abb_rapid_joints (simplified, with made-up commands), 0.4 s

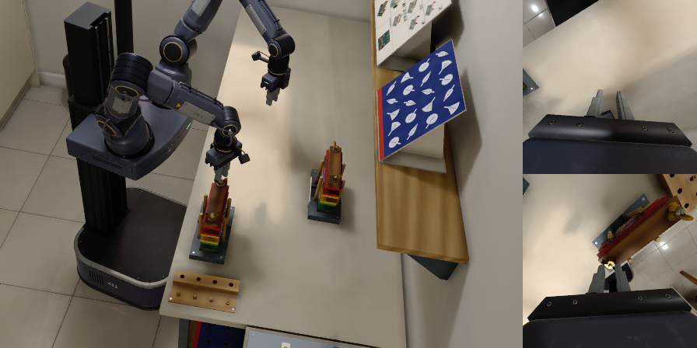R joints 9 23 22 111 -34 57 -126, 411 -187 211, 0 0 -100, -37 -93 0, 18. L joints 6 21 16 105 -29 62 10, 430 202 242, 0 0 -100, 26 96 0, 24. Torso joints 570. Base. Camera 822 -1353 1535, -16 67 -72, 92 36 13
T_ROB_R: MoveAbsJ [9.1,23.0,21.8,111.2,-34.4,56.8,-125.5], v10, fine, tool0;
T_ROB_R: g_MoveTo 17.7;
T_ROB_L: MoveAbsJ [5.6,20.9,16.4,105.3,-29.5,61.6,10.5], v10, fine, tool0;
T_ROB_L: g_MoveTo 23.6;
Set_torso [569.8];
Set_base [0.0,0.0,0.0];

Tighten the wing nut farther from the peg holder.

T_ROB_R: MoveAbsJ [12.5,24.8,25.1,112.1,-37.1,55.3,-145.7], v40, fine, tool0;
